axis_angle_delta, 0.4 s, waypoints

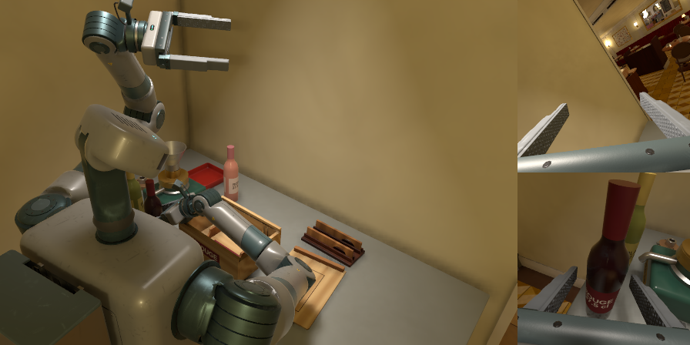R 469 362 101, -6 86 -50, 100 6 0, 94. L 438 35 713, 54 -84 -7, -77 -47 -42, 128. Base. Camera -282 -459 894, 76 42 -50, 50 -87 3

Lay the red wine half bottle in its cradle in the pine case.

right position: 0.0 0.0 0.1; rotation: 0.45 -0.89 -0.02 0.2; gripper: 4.7
left position: 0.0 0.0 0.0; rotation: 0.60 -0.80 -0.01 0.1
base: 0.0 0.0 0.0
